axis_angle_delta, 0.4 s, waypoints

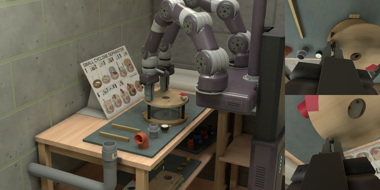R 430 -169 138, 1 0 -100, 28 96 0, 12. L 431 -5 138, 0 0 -100, -17 -99 0, 12. Base. Camera -494 1801 876, 44 -83 -34, -88 -47 0

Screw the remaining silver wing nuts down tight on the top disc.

right position: 0.0 0.0 0.0; rotation: 0.00 0.00 -1.00 19.4; gripper: 0.0
left position: 0.0 0.0 0.0; rotation: 0.00 0.00 -1.00 19.3; gripper: 0.0
base: 0.0 0.0 0.0
